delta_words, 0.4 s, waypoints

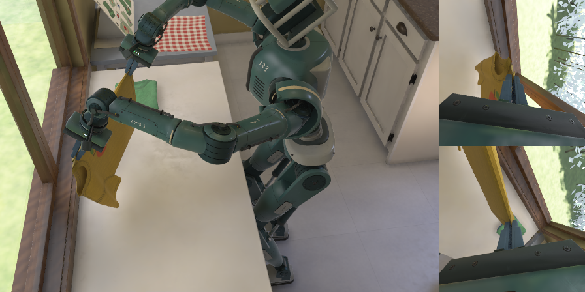R -298 924 1236, -45 89 12, -86 -46 22, 3. L -391 924 856, -49 87 -2, -85 -47 22, 4. Base. Camera 2053, 0 72 69, 100 0 0

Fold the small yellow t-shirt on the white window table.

R left 47 up 7 away 7 tipaway 1 ccw 6 tipleft 3 close 2 L left 4 up 7 near 2 tipaway 1 ccw 7 tipleft 2 close 3 B500500500
